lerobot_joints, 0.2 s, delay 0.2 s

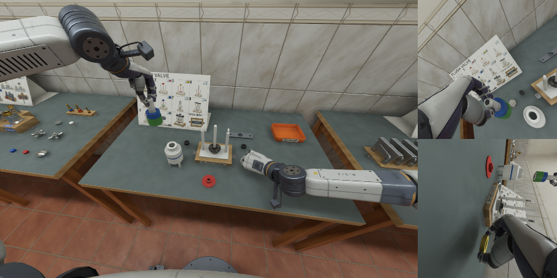R joints 83 59 -116 128 -8 -40 28, 520 -163 35, 78 -18 -60, 24 97 2, 25, tips 15 18 124, 15 72 126, 6 44 67, -10 41 59, -21 41 54. L joints 129 55 -110 108 87 -70 50, 556 235 298, 0 0 -100, -100 7 0, 17, tips 15 -29 124, 24 -61 125, 6 -61 125, -10 -43 56, -22 -42 51. Torso joints 607. Base. Head 3 45. Camera 132 5 541, 71 4 -70, 6 -100 0
{"right_j1.pos": 82.5, "right_j2.pos": 59.3, "right_j3.pos": -116.4, "right_j4.pos": 127.8, "right_j5.pos": -7.7, "right_j6.pos": -40.3, "right_j7.pos": 28.5, "right_grip.pos": 26, "right_thumb_x.pos": 14.6, "right_thumb_y.pos": 18.0, "right_thumb_z.pos": 124.4, "right_index_x.pos": 14.8, "right_index_y.pos": 72.1, "right_index_z.pos": 125.7, "right_middle_x.pos": 6.5, "right_middle_y.pos": 44.3, "right_middle_z.pos": 66.9, "right_ring_x.pos": -9.6, "right_ring_y.pos": 41.3, "right_ring_z.pos": 59.4, "right_little_x.pos": -21.3, "right_little_y.pos": 40.6, "right_little_z.pos": 54.0, "left_j1.pos": 129.1, "left_j2.pos": 54.8, "left_j3.pos": -110.1, "left_j4.pos": 108.4, "left_j5.pos": 87.0, "left_j6.pos": -70.3, "left_j7.pos": 50.0, "left_grip.pos": 18, "left_thumb_x.pos": 15.0, "left_thumb_y.pos": -29.1, "left_thumb_z.pos": 123.8, "left_index_x.pos": 23.9, "left_index_y.pos": -61.4, "left_index_z.pos": 125.5, "left_middle_x.pos": 5.9, "left_middle_y.pos": -60.6, "left_middle_z.pos": 125.0, "left_ring_x.pos": -10.0, "left_ring_y.pos": -43.2, "left_ring_z.pos": 55.7, "left_little_x.pos": -21.8, "left_little_y.pos": -41.9, "left_little_z.pos": 50.7, "t1.pos": 607.1, "forward.pos": 0.0, "left.pos": 0.0, "turn_left.pos": 0.0, "pan.pos": 3.2, "tilt.pos": 44.8}

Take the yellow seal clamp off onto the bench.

{"right_j1.pos": 78.6, "right_j2.pos": 57.9, "right_j3.pos": -116.2, "right_j4.pos": 125.3, "right_j5.pos": -12.7, "right_j6.pos": -40.7, "right_j7.pos": 31.6, "right_grip.pos": 25, "right_thumb_x.pos": 13.6, "right_thumb_y.pos": 18.0, "right_thumb_z.pos": 124.4, "right_index_x.pos": 14.8, "right_index_y.pos": 71.1, "right_index_z.pos": 125.7, "right_middle_x.pos": 6.5, "right_middle_y.pos": 44.4, "right_middle_z.pos": 67.0, "right_ring_x.pos": -9.6, "right_ring_y.pos": 41.3, "right_ring_z.pos": 58.4, "right_little_x.pos": -21.0, "right_little_y.pos": 40.6, "right_little_z.pos": 53.8, "left_j1.pos": 129.1, "left_j2.pos": 54.8, "left_j3.pos": -110.1, "left_j4.pos": 108.3, "left_j5.pos": 87.0, "left_j6.pos": -70.4, "left_j7.pos": 50.0, "left_grip.pos": 2, "left_thumb_x.pos": 16.0, "left_thumb_y.pos": -39.1, "left_thumb_z.pos": 121.0, "left_index_x.pos": 22.7, "left_index_y.pos": -54.7, "left_index_z.pos": 123.5, "left_middle_x.pos": 5.9, "left_middle_y.pos": -57.1, "left_middle_z.pos": 123.6, "left_ring_x.pos": -10.1, "left_ring_y.pos": -43.5, "left_ring_z.pos": 55.5, "left_little_x.pos": -21.4, "left_little_y.pos": -41.9, "left_little_z.pos": 50.6, "t1.pos": 606.8, "forward.pos": 0.0, "left.pos": 0.0, "turn_left.pos": 0.0, "pan.pos": 3.1, "tilt.pos": 44.7}
